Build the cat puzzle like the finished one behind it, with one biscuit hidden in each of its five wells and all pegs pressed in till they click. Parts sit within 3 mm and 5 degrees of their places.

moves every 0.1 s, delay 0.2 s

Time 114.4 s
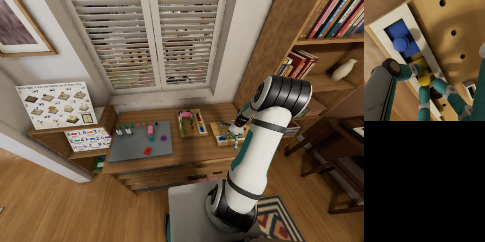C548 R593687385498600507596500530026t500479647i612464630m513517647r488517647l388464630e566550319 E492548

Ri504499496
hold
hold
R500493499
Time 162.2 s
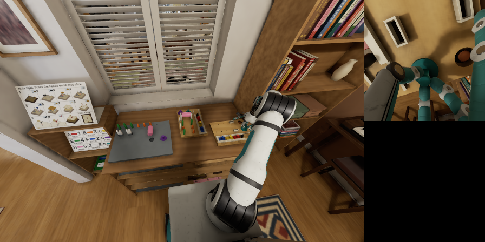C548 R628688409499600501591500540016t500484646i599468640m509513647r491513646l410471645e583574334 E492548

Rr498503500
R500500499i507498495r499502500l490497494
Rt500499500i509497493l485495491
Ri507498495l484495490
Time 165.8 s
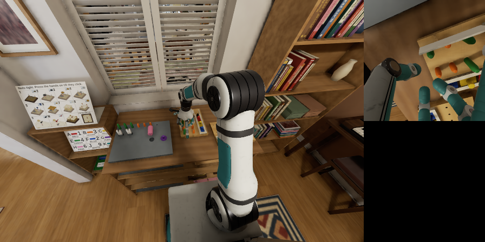C548 R504661390501600500592499540027t500478646i613464629m513517647r488517646l387463629e531542310 E492548

R449508492
R450513493
R456522494
R464530494
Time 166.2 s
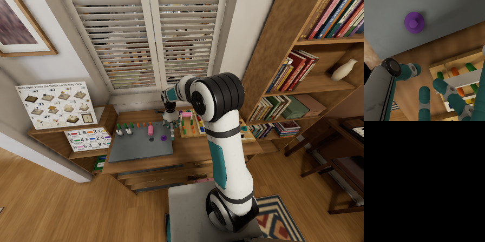C548 R484662387502600499591499540027t500478646i613464629m513517647r488517646l387463629e521545312 E492548

R479530496
R493523498
R500512499
hold
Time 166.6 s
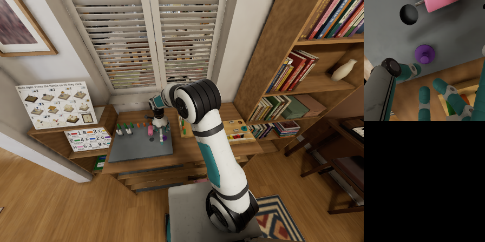C548 R466673384502600499591499540027t500478646i613464629m513517647r488517646l387463629e512552317 E492548

hold
hold
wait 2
R503500500
hold
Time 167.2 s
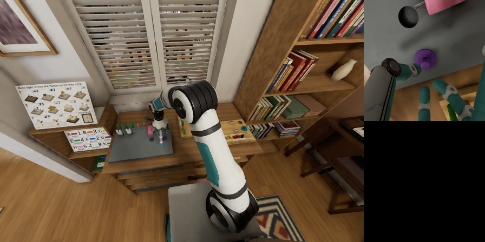C548 R465676384501600499591499540027t500478646i613464629m513517647r488517646l387463629e511554318 E492548

hold
R501501499
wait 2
R501506499
R501512499
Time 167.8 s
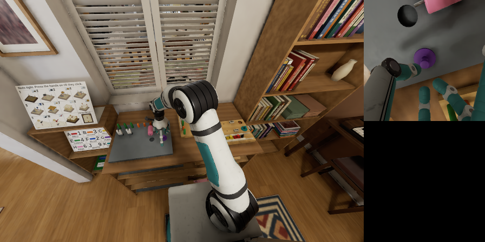C548 R466676384501600499591499540027t500478646i613464629m513517647r488517646l387463629e511553318 E492548

R501521499501500499500
R500527499
R501525499
R501516500
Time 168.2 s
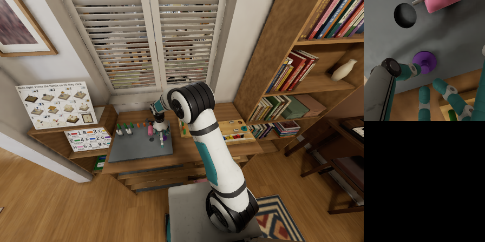C548 R466683384502600500591498540027t500478646i613464629m513517647r488517646l387463629e510556320 E492548

R501507500
hold
hold
Rt500501500m499499500
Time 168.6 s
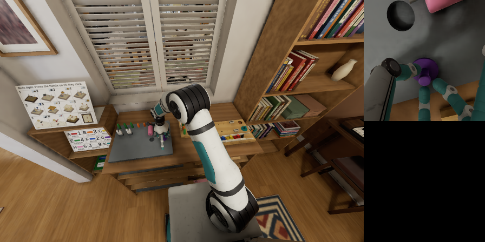C548 R466689384502600500591498540027t500478646i613464629m513517647r488517646l387463629e508559322 E492548

Rt500504500m497496500r502497500
R501501499t500504500
Rt500505500m497496500
Rt500505500m497496500r502497500
R501500499t500505500m497496500r502497500
Rt500499500m500499500r502497501
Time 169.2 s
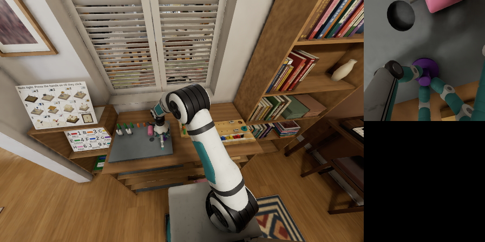C548 R466689384502600500591498540019t500483646i613464629m510514647r489515646l387463629e508559322 E492548

Rr503496500
Rt500506497i499500501m497495497r502498498
Rt500515493i496501504m492489494r505493495l505501504
Rt500519490i494502505m490487491r506491492l506502505
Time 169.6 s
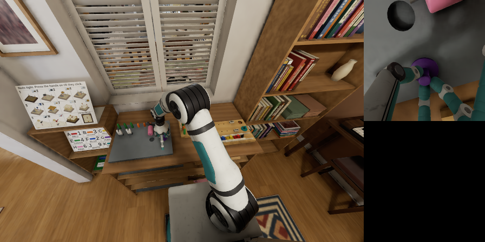C548 R466689384502600500591498540017t500483647i613464629m510513648r491512647l387463629e508559322 E492548

Rt500516491i494502505l506502505
Ri494502505r507490493l506502505
Ri494502505l506502505
Ri494502505l506502504
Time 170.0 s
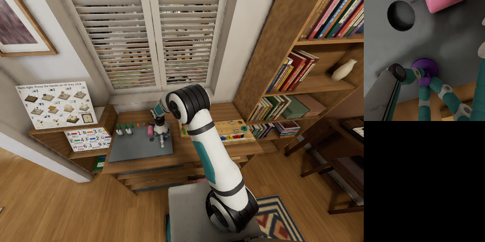C548 R466689384502600500591498540013t500486646i608465633m508513647r492512646l392465633e508559322 E492548

R501499499i494502504l506502504
R501493499i495502504l506502504
R501484499l507502504
R503470500i497501502m492486491l507502504
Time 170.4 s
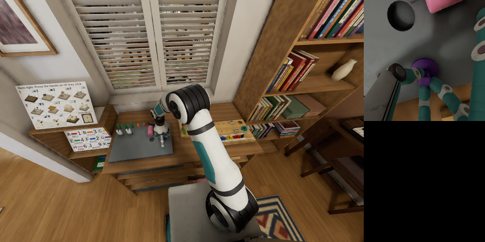C548 R466689384502600500591498540013t500486646i602467639m508513647r491512646l399467638e508559322 E492548

R505458501i501499499l507502504
R510452501500499500500
R516451503
R526456506500499500500t500517490m490485490r508488492l502501501
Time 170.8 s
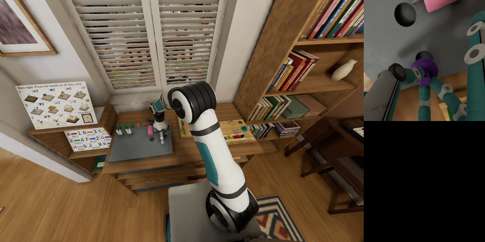C548 R467677385502600500591498540013t500486646i596469643m508512647r492512646l408470643e511553318 E492548

R536463508500498500500t500519489i503499498m489483489r509487491
R544474510t500520488m489483488r509486490
R549485512500498500500
R552496512499497500500t500521487m488482487r510486490
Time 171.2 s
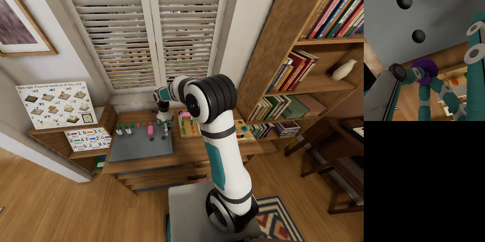C548 R477658387502600500591498542013t500486646i597468642m508512647r492512646l411471645e520545311 E492548

R553502512
R553507512500498499500
R553509512501497499500
R553510512500497499500
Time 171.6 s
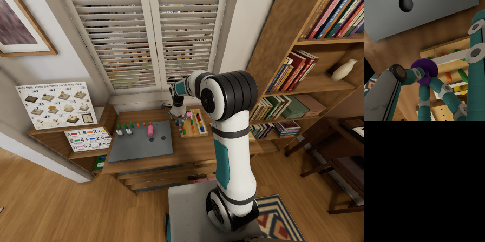C548 R498654393501600499589499545013t500487647i598468641m508512647r492512646l411471645e529543310 E492548

R552510512500498499500
R552511512500498500500
R552511512500498500500
R553510513501497500500
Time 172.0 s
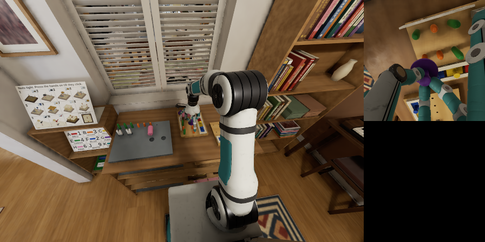C548 R521658399502600500587498549013t500487647i598468641m508512647r492512646l411471645e536543314 E492548

R552510512501497499500
R552510512500498499500
R552511512500498499500
R552511512500498500500
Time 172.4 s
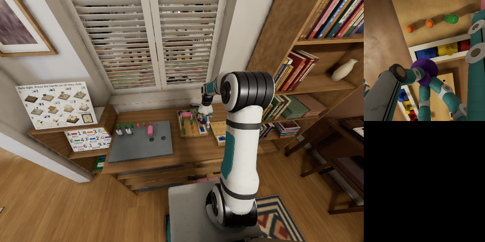C548 R543663405502600500585499552013t500487647i598468641m508512647r492512646l411471645e543546319 E492548

R552510512500498500500
R552510512500497499500
R552510512501497499500
R552511512501498500500
